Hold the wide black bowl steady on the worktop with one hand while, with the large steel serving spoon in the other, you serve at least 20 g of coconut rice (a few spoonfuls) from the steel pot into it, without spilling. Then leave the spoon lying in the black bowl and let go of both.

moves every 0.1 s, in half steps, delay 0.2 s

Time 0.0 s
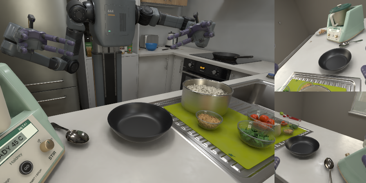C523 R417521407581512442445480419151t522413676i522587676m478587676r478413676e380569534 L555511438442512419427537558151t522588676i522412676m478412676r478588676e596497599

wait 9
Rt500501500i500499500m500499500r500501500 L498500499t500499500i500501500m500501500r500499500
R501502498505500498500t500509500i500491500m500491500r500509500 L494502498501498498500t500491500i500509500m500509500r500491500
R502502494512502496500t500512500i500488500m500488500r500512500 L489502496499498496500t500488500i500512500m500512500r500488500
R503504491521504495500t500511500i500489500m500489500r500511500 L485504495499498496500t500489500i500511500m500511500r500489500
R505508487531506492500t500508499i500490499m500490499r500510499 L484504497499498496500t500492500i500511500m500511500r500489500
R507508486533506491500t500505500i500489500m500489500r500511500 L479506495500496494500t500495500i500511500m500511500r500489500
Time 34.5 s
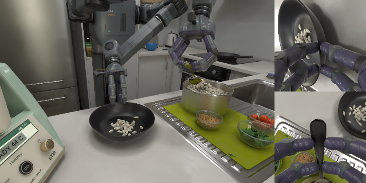C523 R546534382481587454417510554014t522482655i522515655m478511656r478488656e463475454 L480573399516567427485574565000t522507674i522489675m478490675r478508675e549475497

R540508518490496503500
R519502507
hold
hold
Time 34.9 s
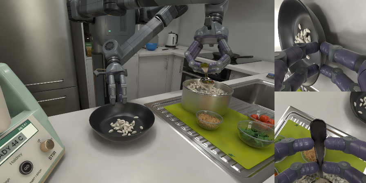C523 R557536388479583448415511551014t522482655i522515655m478511656r478488656e473477464 L480573399516567427485574565000t522507674i522489675m478490675r478508675e548475497

hold
hold
R501510503497498501500
R504520506496498501500
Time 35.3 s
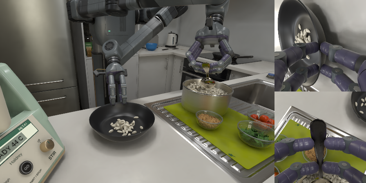C523 R558536388480583447415511551014t522482655i522515655m478511656r478488656e474478465 L480573399516567427485574565000t522507674i522489675m478490675r478508675e549475497

R506530508496498501500
R507536511
R509540512501500498500
R509538512503500497500
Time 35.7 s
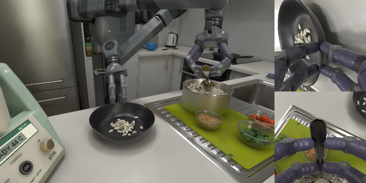C523 R559540389480581445414512549014t522482655i522515655m478511656r478488656e473479464 L480573399516567427485574565000t522507674i522489675m478490675r478508675e549475497

R508536513508500494500
R512534515511500493500
R512532515512500491500
R515530518512500491500
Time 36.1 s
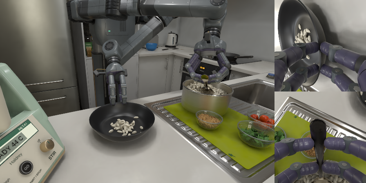C523 R561549392482584448414513550014t522482656i522515655m478511656r478488656e474483465 L480573399516567427485574565000t522507674i522489675m478490675r478508675e549475497

R515526518510500491500
R517522523510498491500
R517518523512500491500
R519516524511502493500
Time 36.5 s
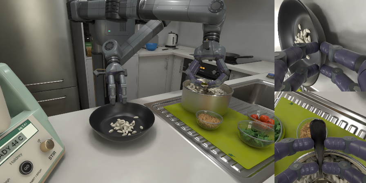C523 R564555396488589455415514551014t522482656i522515655m478511656r478488656e473486463 L480573399516567427485574565000t522507674i522489675m478490675r478508675e549475497

R520514526511502493500
R517510523513502492500
R509500512519502488500
R498492499525502483500
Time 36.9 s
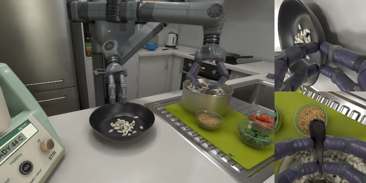C523 R568558401493593464416514553014t522482656i522515655m478511656r478488656e475487465 L480573399516567427485574565000t522507674i522489675m478490675r478508675e549475497

R488488485530504481500
R484490479533504480500
R480494480533504480500
R477498486531504479500
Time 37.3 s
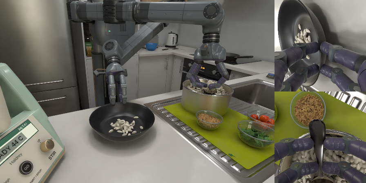C523 R567557401503598482419513557014t522482656i522515654m478511656r478488657e470488460 L480573399516567427485574565000t522507674i522489675m478490675r478508675e549475497

R475498493532502482500
R473500499533502484500
R480494503531502484500
R486486504528502482500
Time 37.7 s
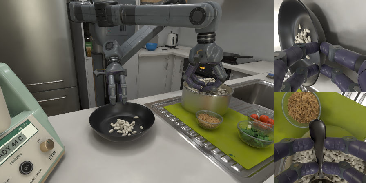C523 R563557400517598506422510562014t522482656i522515654m478511656r478488657e462491453 L480573399516567427485574565000t522507674i522489675m478490675r478508675e549475497

R492482504520502486500t500504498i500496499m500496499
R497480501512500491500
R501486503506500496500
R502496501503500499500
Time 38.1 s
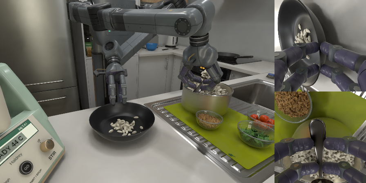C523 R560553401528594522424507565014t522482655i522515655m478511656r478488657e458493450 L480573399516567427485574565000t522507674i522489675m478490675r478508675e549475497

hold
hold
hold
hold
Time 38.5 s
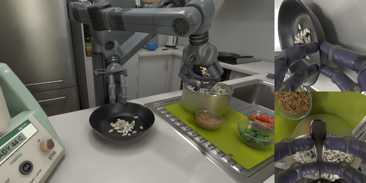C523 R561552401529593523424507565014t522482655i522515655m478511657r478488657e458493450 L480573399516567427485574565000t522507674i522489675m478490675r478508675e549475497

hold
hold
hold
hold
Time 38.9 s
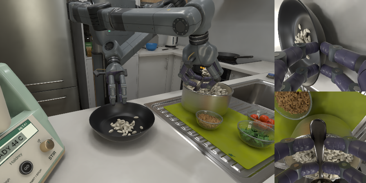C523 R561552401528593523424507565014t522482655i522515655m478511657r478488657e458493450 L480573399516567427485574565000t522507674i522489675m478490675r478508675e549475497

hold
hold
hold
R492500497503500499500
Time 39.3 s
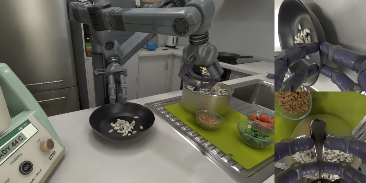C523 R561552401528593523424507565014t522482655i522515655m478511657r478488657e458493450 L480573399516567427485574565000t522507674i522489675m478490675r478508675e549475497

R482500491
R466502484505500498500
R451502476506500496500
R434504466508502494500
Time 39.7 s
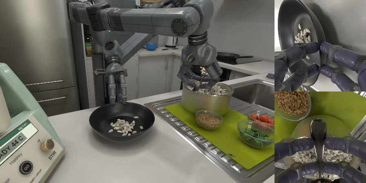C523 R558552400529593524424507565014t522482655i522515656m478511657r478488657e454494448 L480573399516567427485574565000t522507674i522489675m478490675r478508675e549475497

R421502459510502495500
R414504457508500496500
R412504456507500498500
R410502455507500498500
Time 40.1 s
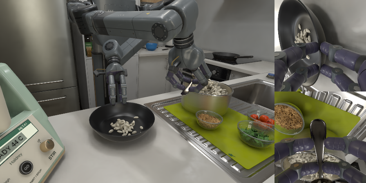C523 R543553392532590529425506566014t522482655i522515656m478511657r478488657e439498441 L480573399516567427485574565000t522507674i522489675m478490675r478508675e549475497

R410500455
R410502455504502501500
R410502453
R412504454
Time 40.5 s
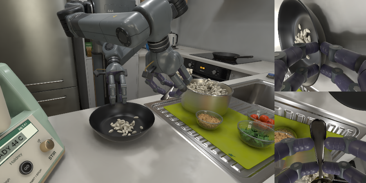C523 R523554382533589532425504566014t522482655i522515656m478511657r478488657e427499437 L480573399516567427485574565000t522507674i522489675m478490675r478508675e549475497

R412506454501500504500
R412508456500500506500
R412510456498502506500
R412514456495502507500
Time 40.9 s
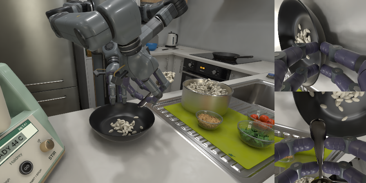C523 R504555372532589532426502567014t522482655i522515656m478511657r478488657e419498436 L480573399516567427485574565000t522507674i522489675m478490675r478508675e549475497

R412514454493500508500
R414514455492500510500
R416514455491502514500
R427508461483502517500
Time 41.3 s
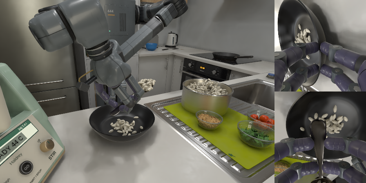C523 R484558362527592528426501567014t522482655i522515656m478511657r478488657e413497435 L480573399516567427485574565000t522507674i522489675m478490675r478508675e549475497

R440500466477500522500
R462492476474500525500
R480486484474500525500
R491480490472500524500t500502499i500495497m500495497
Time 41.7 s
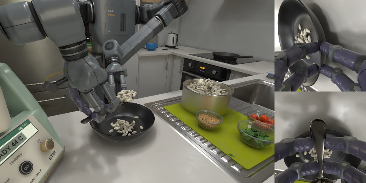C523 R468560353514598515427500568014t522482655i522515656m478511657r478488657e405494435 L480573399517567427485574565000t522507674i522489675m478490675r478508675e549475497

R494478492472500526500
R499478496474500527500
R503478499474500525500
R506478502474500525500
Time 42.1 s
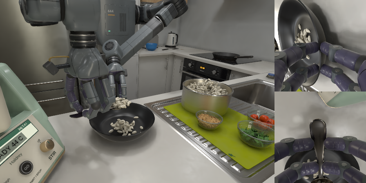C523 R466556350498600496427501568014t522482655i522515655m478511657r478488657e400490435 L480573399516567427485574565000t522507674i522489675m478490675r478508675e549475497

R507478505474500525500
R510478508474500525500
R511478510474500525500
R514480514474500525500
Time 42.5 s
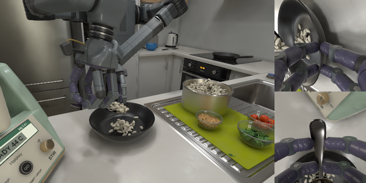C523 R466551350477594474427501568014t522482655i522515655m478511656r478488657e400484435 L480573399516567427485574565000t522507674i522489675m478490675r478508675e549475497

R517480517474500527500
R519482519472500526500
R520482520472500526500
R520484522474500525500
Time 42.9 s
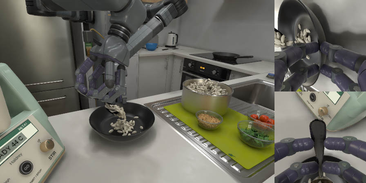C523 R469546352460580455426501568014t522482655i522515655m478511656r478488656e404481434 L480573399516567427485574565000t522507674i522489675m478490675r478508675e549475497

R522486523474500525500
R522488523474502527500
R523492525474502527500e556488505
R525494526474500525500e563478508
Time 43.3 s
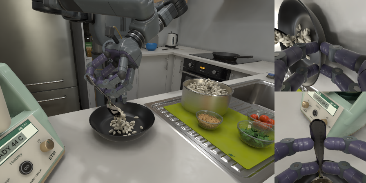C523 R472542356447560440426501567014t522482655i522515655m478511656r478488656e413479435 L480573399517567427485574565000t522507674i522489675m478490675r478508675e549475497

R525494526474500525500e572472513
R524496528474500527500e583472519
R524498528472500524500e576488519
R525500526472500524500e568510518
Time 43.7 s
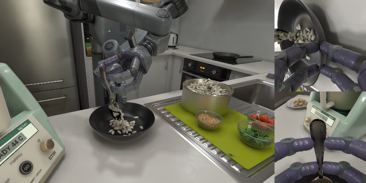C523 R477540362437535431426501567014t522482655i522515655m478511656r478488656e428473437 L480573399516567427485574565000t522507674i522489675m478490675r478508675e549475497

R523504525475500523500
R520504522481500519500
R514502515486502514500
hold
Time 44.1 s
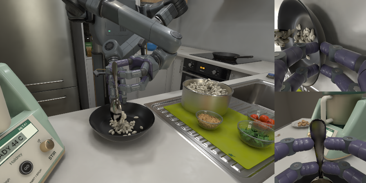C523 R482539367434509426426501567014t522482655i522515655m478511656r478488656e441476441 L480573399516567427485574565000t522507674i522489675m478490675r478508675e549475497

R501502503497500501500
hold
hold
hold
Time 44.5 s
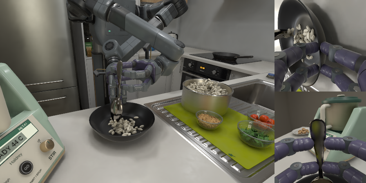C523 R483539369433503426426501567014t522482655i522515655m478511656r478488656e443478442 L480573399516567427485574565000t522507674i522489675m478490675r478508675e549475497

hold
hold
hold
R497496497503500497500
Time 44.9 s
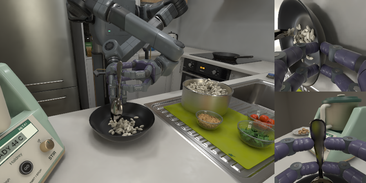C523 R484539369433503426426501567014t522482655i522515655m478511656r478488656e443478442 L480573399516567427485574565000t522507674i522489675m478490675r478508675e549475497

R492492493509500493500
R485486488518500485500
R480484484522500480500
R479482482525500477500
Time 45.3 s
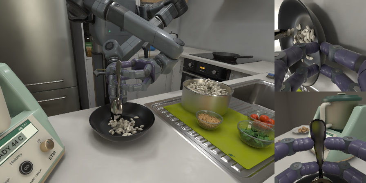C523 R482538368433509426426501567014t522482655i522515655m478511656r478488656e438474440 L480573399516567427485574565000t522507674i522489675m478490675r478508675e549475497

R479484482528500476500
R481484481526500473500
R485488482526500473500
R487488483528500476500
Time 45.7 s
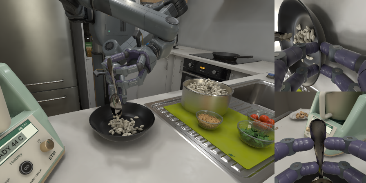C523 R478535364437535431426500567014t522482655i522515655m478511656r478488656e425469437 L480573399516567427485574565000t522507674i522489675m478490675r478508675e549475497

R489490483528500476500
R495490485526500475500
R504490489526500475500
R527490497526496473500
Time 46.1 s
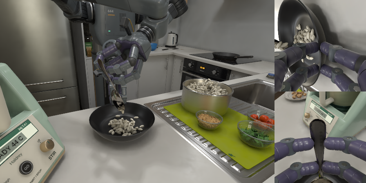C523 R476534361446559440426501568014t522482655i522515655m478511656r478488656e415468436 L480573399516567427485574565000t522507674i522489675m478490675r478508675e549475497

R552488504525494473500
R576488512522492474500
R591490518519490477500
R596494521514490479500
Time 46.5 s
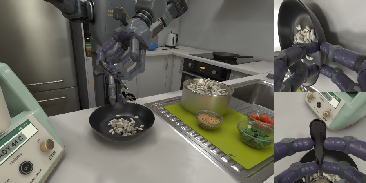C523 R484532361461579452425502566014t522482655i522515655m478511656r478488656e415469436 L480573399517567427485574565000t522507674i522489675m478490675r478508675e549475497

R599496525509490482500
R599494527505490485500
R598496528502490488500
R598500528499492491500
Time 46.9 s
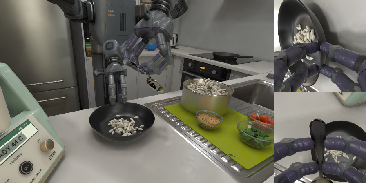C523 R506531366476588459421507560014t522482655i522515655m478511656r478488656e427471438 L480573399516567427485574565000t522507674i522489675m478490675r478508675e549475497

R597504530496492494500
R597506532493492495500
R597508532492492497500
R597510532492490497500
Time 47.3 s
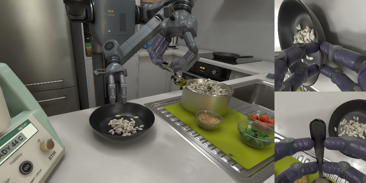C523 R528532373484589457417512555014t522482655i522515655m478511656r478488656e443472443 L480573399516567427485574565000t522507674i522489675m478490675r478508675e549475497

R597512532490490499500
R594514533487492502500
R588514533486492504500
R567512526489494502500
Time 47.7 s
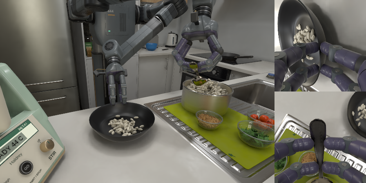C523 R547534379487586452415515550014t522482655i522515655m478511656r478488656e457474450 L480573399516567427485574565000t522507674i522489675m478490675r478508675e549475497

R543508515491496501500
R518502504494498500500
R504500501
hold
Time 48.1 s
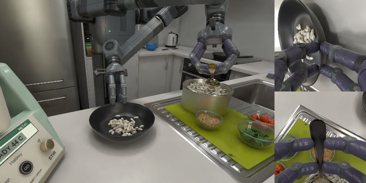C523 R562536385487582444412517545014t522482655i522515655m478511656r478488656e474478465 L480573399516567427485574565000t522507674i522489675m478490675r478508675e549475497

hold
hold
R502508505497500501500
R503518510495500502500
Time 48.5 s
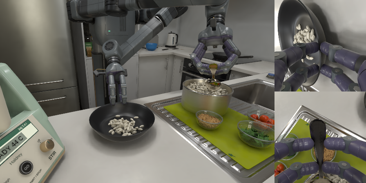C523 R562536385487581443412517545014t522482655i522515655m478511656r478488656e474478464 L480573399516567427485574565000t522507674i522489675m478490675r478508675e549475497

R505528517495498502500
R505534521497498503500
R507538522500498500500
R507536522503498497500
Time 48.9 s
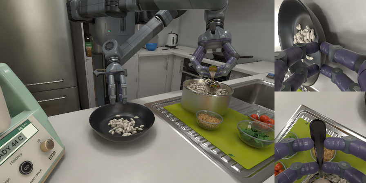C523 R563540387486580441412517544014t522482655i522515655m478511656r478488656e473479464 L480573399516567427485574565000t522507674i522489675m478490675r478508675e549475497

R507534515507500492500
R511536510510500489500
R513534507512500489500
R514532507514500490500
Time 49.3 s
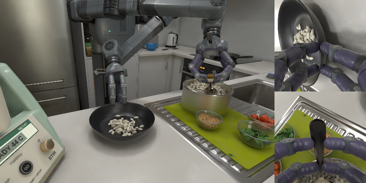C523 R565549391490582443412519544014t522482655i522515655m478511656r478488656e472483462 L480573399516567427485574565000t522507674i522489675m478490675r478508675e549475497

R519528513514500490500
R521520518514500490500
R520516520516502491500
R517512519517502489500
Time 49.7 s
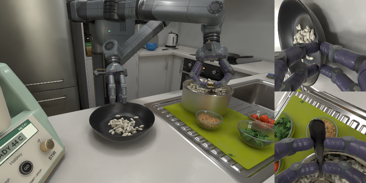C523 R569555394496588452413521546014t522481656i522515655m478511656r478488656e473486463 L480573399516567427485574565000t522507674i522489675m478490675r478508675e549475497

R508504507522502486500
R496494492528504482500i500497499m500496499
R488494485531504477500
R487496483531502477500
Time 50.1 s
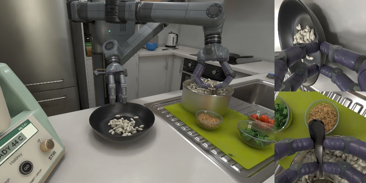C523 R571557397502593464415521549014t522481656i522514654m478511656r478488657e473487463 L480573399516567427485574565000t522507674i522489675m478490675r478508675e549475497

R484500486533504480500
R480500495533504480500
R473502503533504484500
R466500511536504489500
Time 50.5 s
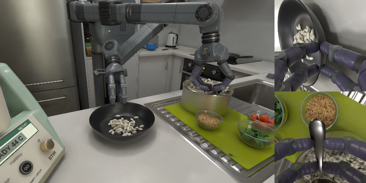C523 R569557395518598489421521557014t522481655i522515655m478511656r478488657e464490455 L480573399516567427485574565000t522507674i522489675m478490675r478508675e549475497

R469494516536502489500
R475486517532502488500
R488480511522502491500
R494480504513500494500
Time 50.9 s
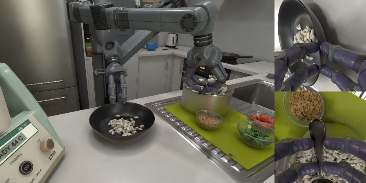C523 R563556399527595513424513563014t522482655i522515655m478511656r478488657e457494450 L480573399516567427485574565000t522507674i522489675m478490675r478508675e549475497

R501486503
R500496500
hold
hold
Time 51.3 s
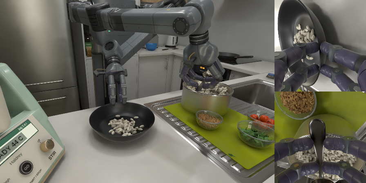C523 R562552400531593521424511565014t522482655i522515655m478511656r478488657e457493450 L480573399516567427485574565000t522507674i522489675m478490675r478508675e549475497

hold
hold
hold
R492500497503500499500
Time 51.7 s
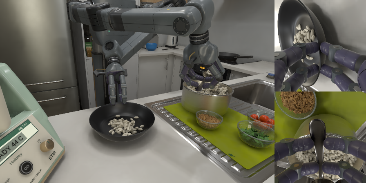C523 R562552400530593521424510565014t522482655i522515655m478511656r478488657e457493450 L480573399516567427485574565000t522507674i522489675m478490675r478508675e549475497

R482500491
R464502481505500498500
R451502476508500496500
R433504468508502494500
